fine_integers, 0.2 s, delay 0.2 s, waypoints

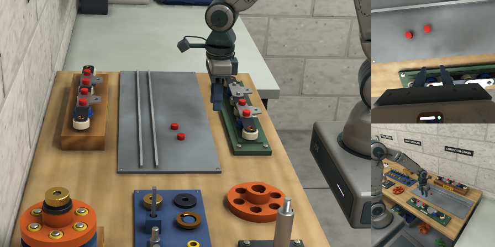R 426 -119 71, -1 -1 -100, 0 -100 1, 35. Base. Camera 643 1259 698, -9 -89 -44, -100 8 5
42577,-11909,7070,31344,60,-95,3471,0,0,0

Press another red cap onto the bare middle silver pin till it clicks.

50064,-6697,4370,31350,150,-30,3471,-7,-1,3
